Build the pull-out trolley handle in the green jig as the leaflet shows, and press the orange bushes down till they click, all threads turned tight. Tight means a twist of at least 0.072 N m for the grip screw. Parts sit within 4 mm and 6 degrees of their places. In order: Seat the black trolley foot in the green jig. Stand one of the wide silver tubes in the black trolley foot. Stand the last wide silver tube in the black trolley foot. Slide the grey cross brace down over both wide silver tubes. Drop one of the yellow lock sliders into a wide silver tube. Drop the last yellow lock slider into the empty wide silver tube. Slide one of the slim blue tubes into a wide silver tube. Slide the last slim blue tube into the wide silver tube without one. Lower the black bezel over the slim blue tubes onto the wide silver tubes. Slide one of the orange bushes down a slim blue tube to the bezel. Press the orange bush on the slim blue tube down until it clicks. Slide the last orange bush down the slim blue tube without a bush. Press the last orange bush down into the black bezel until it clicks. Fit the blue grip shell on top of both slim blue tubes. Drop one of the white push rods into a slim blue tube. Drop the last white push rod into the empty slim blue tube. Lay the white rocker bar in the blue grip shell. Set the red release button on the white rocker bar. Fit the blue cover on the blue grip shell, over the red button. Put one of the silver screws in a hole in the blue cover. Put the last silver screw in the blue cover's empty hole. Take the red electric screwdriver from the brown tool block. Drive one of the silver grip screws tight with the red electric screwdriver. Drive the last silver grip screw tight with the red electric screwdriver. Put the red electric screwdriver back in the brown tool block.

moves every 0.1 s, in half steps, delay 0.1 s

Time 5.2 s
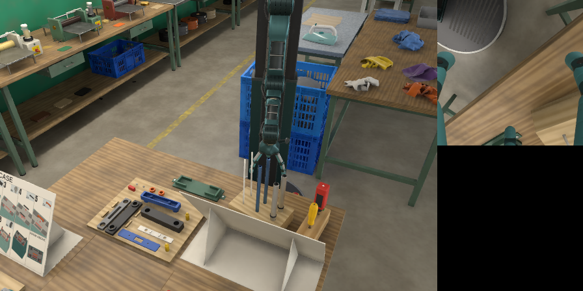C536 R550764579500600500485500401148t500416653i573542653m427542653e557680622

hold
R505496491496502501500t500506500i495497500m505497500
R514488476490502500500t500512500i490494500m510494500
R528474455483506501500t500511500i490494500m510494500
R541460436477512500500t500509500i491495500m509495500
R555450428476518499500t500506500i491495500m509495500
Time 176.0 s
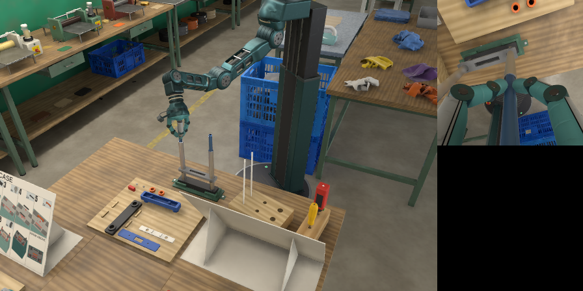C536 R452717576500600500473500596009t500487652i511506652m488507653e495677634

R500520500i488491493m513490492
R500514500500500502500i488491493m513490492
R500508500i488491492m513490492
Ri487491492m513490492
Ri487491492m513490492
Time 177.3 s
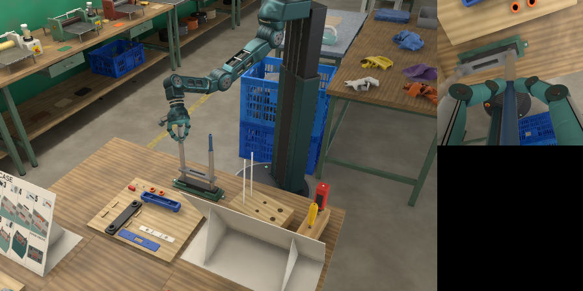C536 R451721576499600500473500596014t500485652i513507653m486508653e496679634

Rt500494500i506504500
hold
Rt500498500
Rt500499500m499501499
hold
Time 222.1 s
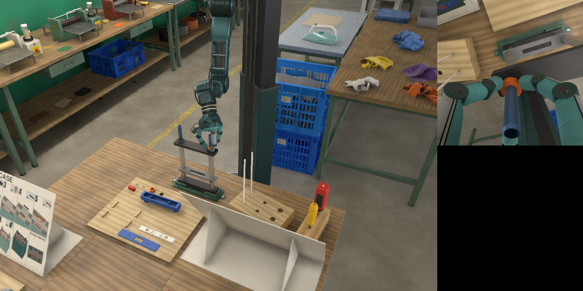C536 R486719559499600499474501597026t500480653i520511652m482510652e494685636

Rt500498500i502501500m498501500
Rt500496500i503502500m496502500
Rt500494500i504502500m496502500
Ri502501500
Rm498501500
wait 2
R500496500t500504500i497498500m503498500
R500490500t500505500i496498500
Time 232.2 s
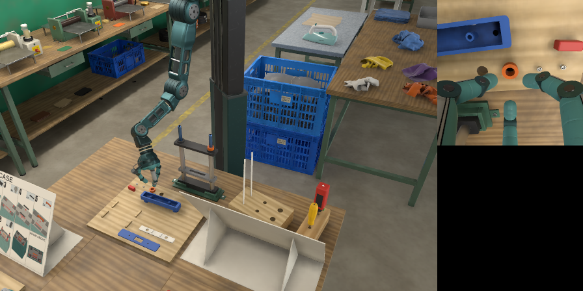C536 R416771563500600500453500588038t500472653i524514652m476514652e445685625

R497542494
R500534500
R500522502
R500514502500500502500
R500510500
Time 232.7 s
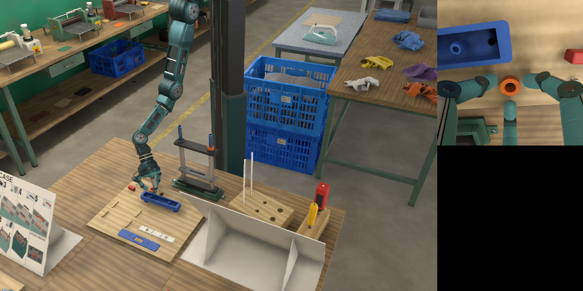C536 R416780562501600500453500588038t500472653i524514652m476514652e440683619

hold
hold
R500502500
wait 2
Rt500502500i498499500m502499500
Rt500505500i496498500m504498500
hold
Rt500505500i496498500m504498500
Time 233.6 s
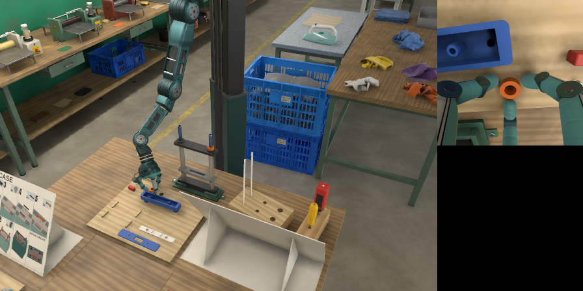C536 R416781562500600500453500588035t500474652i522513652m477513652e439682618

Rt500505500i496498500m504498500
Rt500505500i496498500m504498500
Rt500505500i496498500m504498500
Rt500502499i498499499m502499499
Rt500504498i494497497m506496497
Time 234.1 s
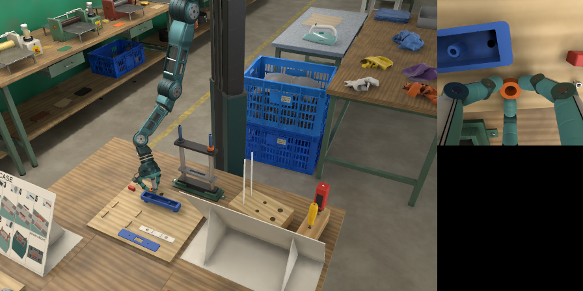C536 R416781562500600500453500588025t500480653i518511653m481511653e439682618

Rt500505497i493496496m507496496
hold
hold
hold
R500482500
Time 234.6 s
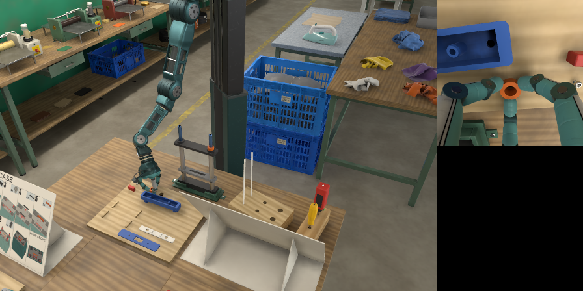C536 R416781562500600500453500588023t500481652i518510652m482510652e439682618

R498458498500498500500
R491428493500494500500
R480408486500492500500
R467398478500490500500
R458398471500488500500
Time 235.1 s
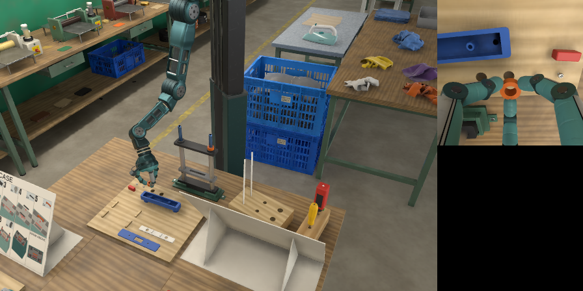C536 R414768560499600500450500586023t500481652i518510652m482510652e443684623

R449400466502486500500
R447404466502486498500
R443404467502486498500
R442406469500488500500
R439406467500486500500
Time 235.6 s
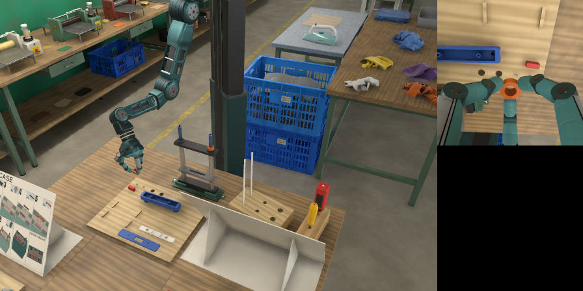C536 R401743553500600500440500580023t500481652i518510652m482510652e435680616

R438408470500486500500
R436408472500486500500
R436410472502486500500
R432410474502486500500
R432410476500488500500
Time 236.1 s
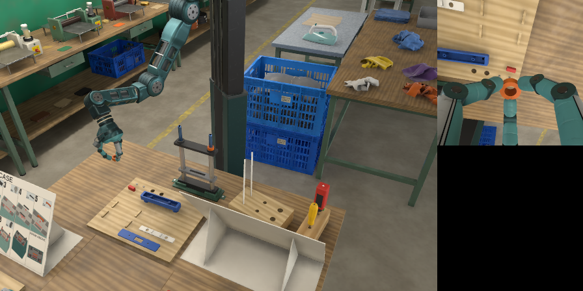C536 R385719545500600500430500572023t500481652i518510652m482510652e420668604

R433410478500490500500
R433414480500490500500
R441426483500492500500
R454442488500494500500
R467460494500496500500
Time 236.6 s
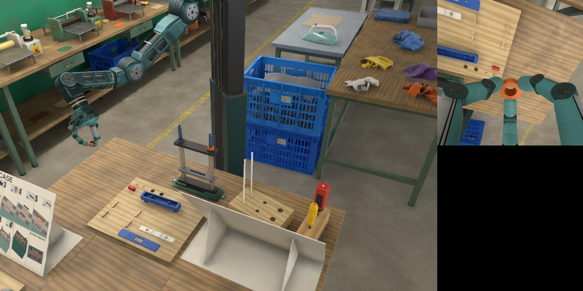C536 R368697540500600500424500565023t500481652i518510652m482510652e404646594

R479474497
R488484498
R492490497
hold
hold
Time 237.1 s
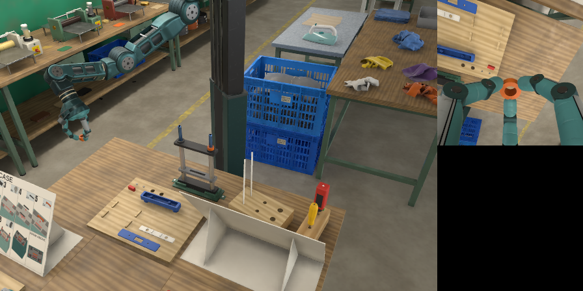C536 R363690538500600500423500563023t500481652i518510652m482510652e399636592

hold
hold
hold
B494500500
B485500500
B473500500
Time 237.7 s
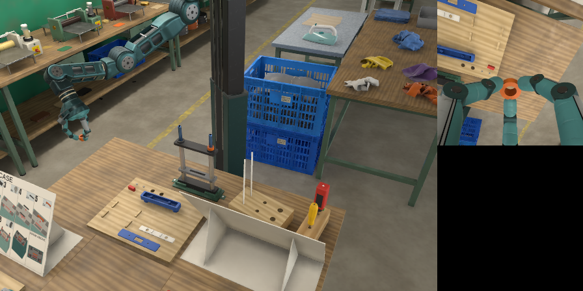C536 R363690539500600500423500563023t500481652i518510652m482510652e400636592

B463500501
B453500501
B445500501
B438500501
B434500501
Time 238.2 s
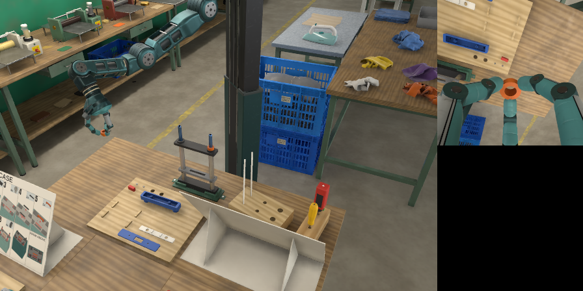C536 R385690547500600500423500563023t500481652i518510652m482510652e418636600

B431500501
B430500501
B429500501
B432500501
R500500500500498500500 B437500501
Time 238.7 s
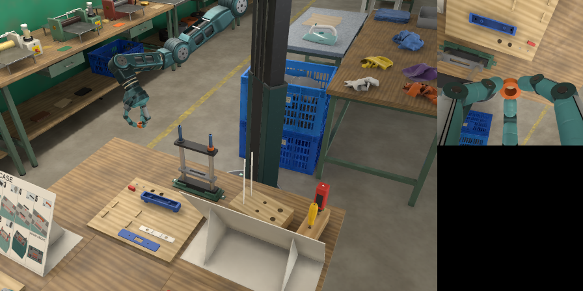C536 R418690561500600500422500563023t500481652i518510652m482510652e451636614

B443500501
B450500501
B460500501
B470500500
Ri495496498m505496498 B481500500
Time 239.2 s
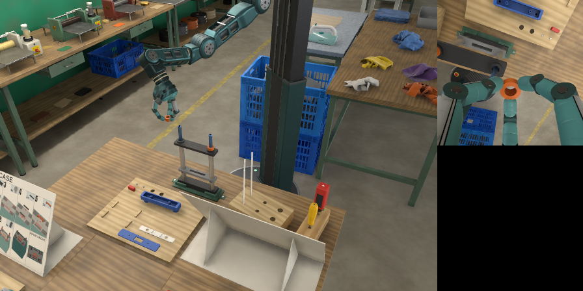C536 R443689571500600500422500562023t500481652i517510652m482510652e477636624

Ri495496498m505496498
Ri495495497m505496498
Ri494495497m505496497
Ri494495497m505496497
Ri495495497m505496497
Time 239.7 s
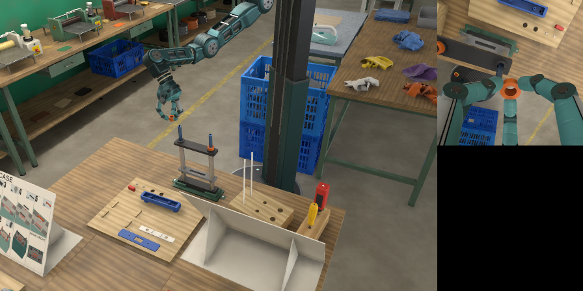C536 R445690572500600500422500562023t500481652i517510652m482510652e482636626

Ri495495497m505496498
Ri495495497m505496498
Ri495495498m505496498
Ri495496498m505496498
Ri495495498m505496498
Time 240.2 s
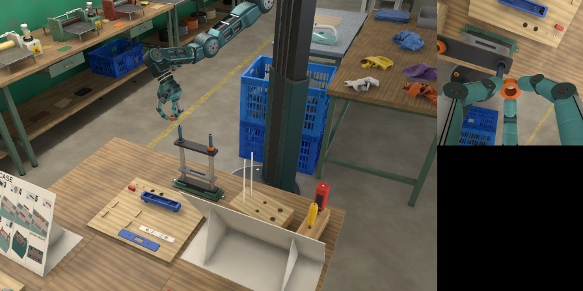C536 R446690573500600500422500562023t500481652i518510652m482510652e482636626

Ri495495497m505496498
R502504502i495495497m505496497
R502516500i495495497m505496497e500516500
R500530500i495495497m505496497e500530500
R498534500i495495498m505496498e500536500
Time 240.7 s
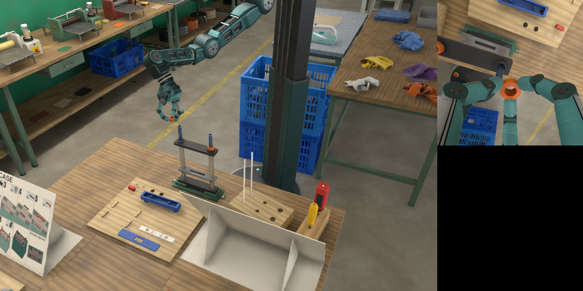C536 R446692573500600500422500562023t500481652i517510652m482510652e482637626

R498522498i495495498m505496498e500524500
Ri495495497m505496498
Ri495495497m505496498
Ri495495497m505496498
R500500502i495495498m505495498
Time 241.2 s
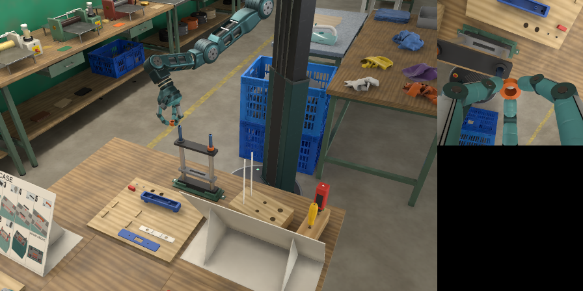C536 R445696572500600500422500562023t500481652i517510652m482510652e482642626

Ri495495498m505495498
R503500506i495495498m505495498
R512500517i495495497m505496497
R517500526i494495497m505495497
R517500526500502500500i494495497m505496497
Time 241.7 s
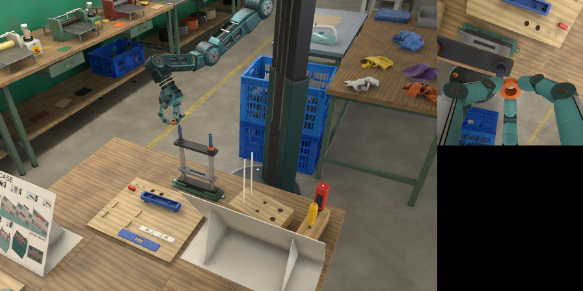C536 R447696575500600500422500562023t500481652i518510652m482510652e483645627

R515500520i495495497m505496498
R510500513i495495497m505496498
R505500507i495495497m505496498
Ri495495497m505495497
Ri495495497m505495497
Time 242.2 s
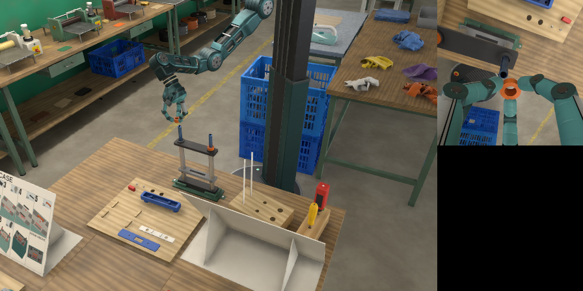C536 R450696579500600500422500563023t500481652i517510652m482510652e485653631

Ri495495497m505495497
Ri495495498m505496498
R503502496i495495498m505496498
R511508489i495495498m505496498
R514512486i495495497m505495498
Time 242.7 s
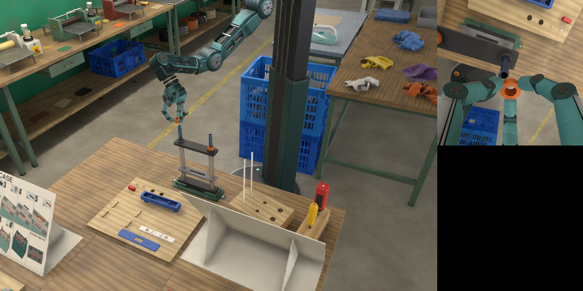C536 R450696578500600500422500563023t500481652i518510652m482510652e485653631

R511514489i495495497m505495498
R505514493498500500500i495495497m505495497
R502512498i495495497m505495497
R500510500i495495497m505495497
R500508502i495495498m505495498
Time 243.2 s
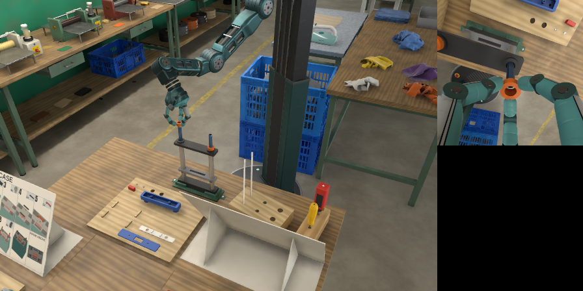C536 R452699576500600499422500563023t500481652i518510652m482510652e487654630

R500508500i495495498m505495498
R500504500i495495498m505495498
Ri495495497m505495497
Ri495495497m505495497
Ri495495497m505495497
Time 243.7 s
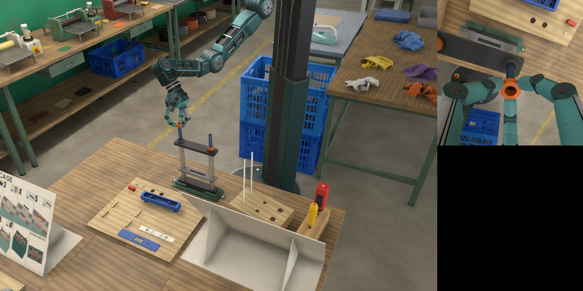C536 R452701576500600499422500563023t500481652i518510652m482510652e487655630

R500506500i495495497m505495497
R500522500i495495497m505495497
R500542500i495495498m505495498
R500558498i495495498m505495498
R500560498i495495498m505495498
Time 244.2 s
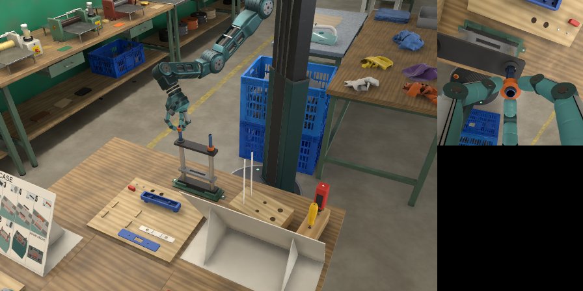C536 R452707576500600500422500563023t500481652i518510652m482510652e488656631

R500548498i495495497m505495497
R500534500i495495497m505495497
R500524500i495495497m505495497
R500518500i495495497m505495497
R500514500i495495498m505495498
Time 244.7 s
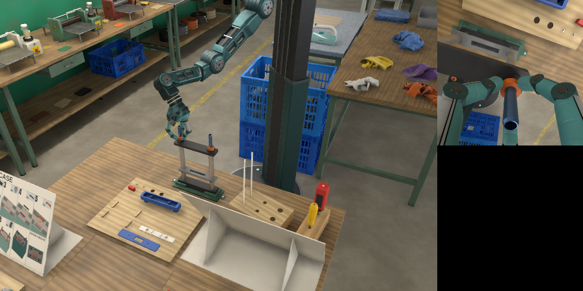C536 R452717576500600500422500563023t500481652i518510652m482510652e488656631

R500510500i495495498m505495498
Ri495495498m505495498
Ri495495497m505495497
R500500500i495495497m505495497
Ri495495497m505495497
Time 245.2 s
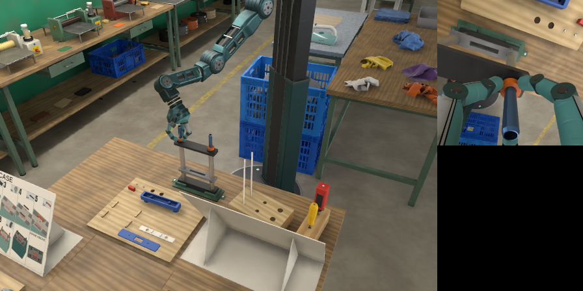C536 R452719576500600499422500563023t500481652i518510652m482510652e488656631

Ri495495497m505495497
Rt500503499i497497499m503497499
Rt500501500i499500500m501500500
Rt500499500i501500500m499500500
Rt500498500i501501500m499501500
Rt500498500i502501500m498501500
Rt500497500i502501500m498501500
Rt500495500i504502500m496502500
hold
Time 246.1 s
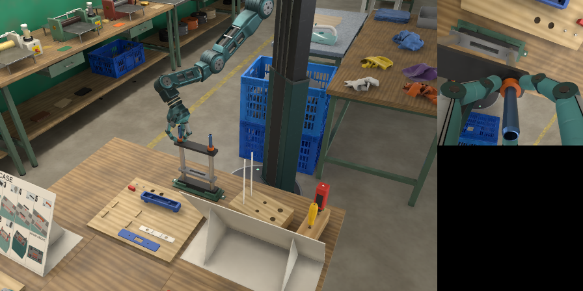C536 R452719576500600499422500563029t500478652i520512652m480512652e488656631

Rt500497500
hold
Rt500499500
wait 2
R500494500t500505500i496498500m504498500
R500490500
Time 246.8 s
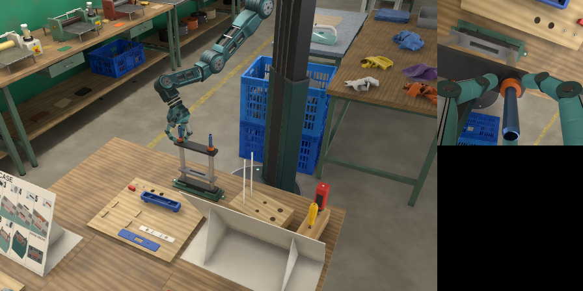C536 R452719576500600499422500563037t500473652i523513652m477513652e488656631

R500488500t500505500i496498500m504498500
R500488502t500505500i496498500m504497500
R500490502t500505500i496498500m504498500
R500494502502500500500t500505500i496498500m504497500
R500496502t500505500i496498500m504497500
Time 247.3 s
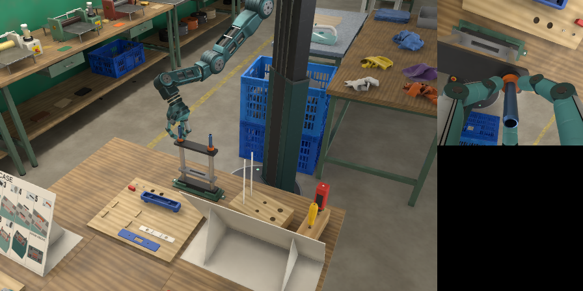C536 R452716576500600499422500563021t500482652i517510652m483510653e488656631

Rt500505500i496498500m504497500
Rt500505500i496497500m505497500
Rt500505500i496497500m505497500
R500506500t500501499i498499499m502499499
R500512500t500504497i494496496m506497496
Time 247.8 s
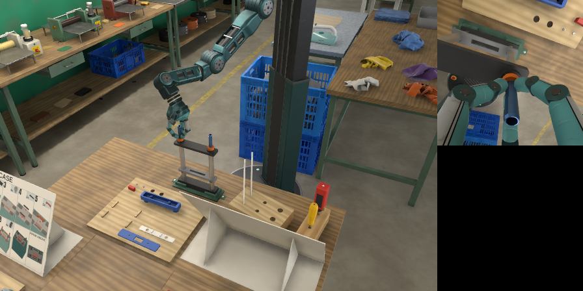C536 R452716576500600500422500563011t500487653i513508653m488507654e488656631

R500518500
R500524500
R502528500i495497498
R502534502m504498499
R502538502m505497499
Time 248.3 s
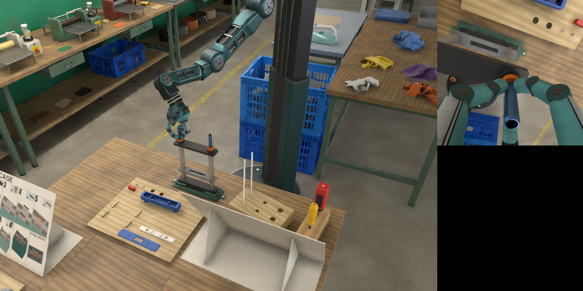C536 R452717576499600499422500563010t500487652i512507651m489507651e487655630

R502540502
hold
R502540504
hold
hold
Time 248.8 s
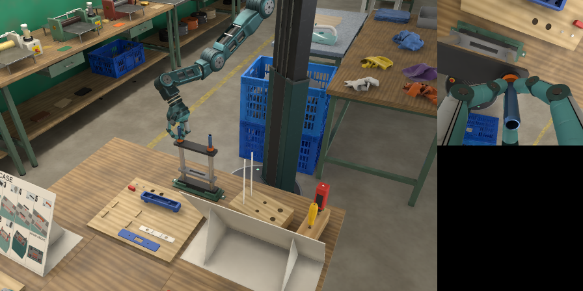C536 R452717575498600499422500563010t500487652i512507651m489507651e487654630

hold
R504528503t500502499i497499499m502499499
R504518503t500500501i499500500m501500500
R502506502t500499500i501500500m499500500
R500496502t500498500i502501500m499501500
R500490502t500497500i502501500m498501500
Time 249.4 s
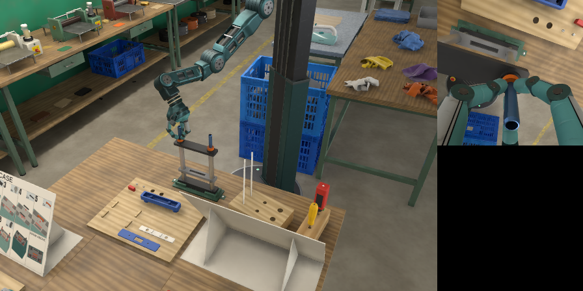C536 R452717576499600500422500563011t500487652i513507651m488507651e488656630

R502486502t500497500i503502500m498501500
R502488502t500494500i505503501m495503501
Rt500494500i504502501
R500500500m496502501
Ri501501501
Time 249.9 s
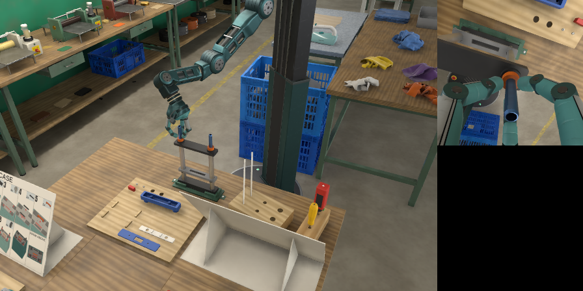C536 R452714576500600500422500563023t500480652i518510652m483510651e488656631

R500498500t500497501i503502501m496502501
R500486500t500491500i508505500m492505500
R500470502t500486500i512507500m488507500
R500448500t500485500i514508500m486508500
R500436500
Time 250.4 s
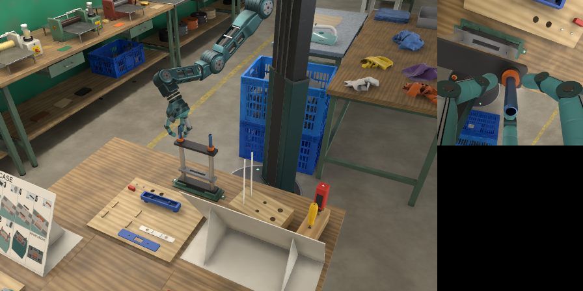C536 R452712576500600500422500563042t500470652i525514652m475514652e488656631

R500438500
R500450500
R500464500
R500476500
R500484500
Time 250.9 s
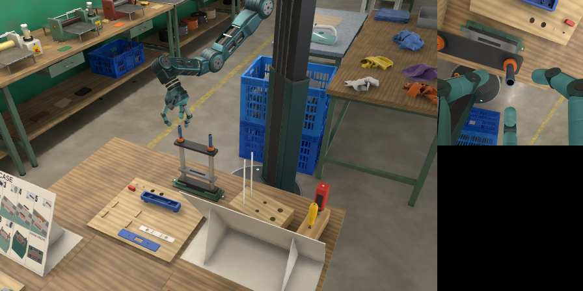C536 R452698576500600500422500563064t500460653i535520653m465520652e487654630

R500486500
R500490500
hold
hold
hold
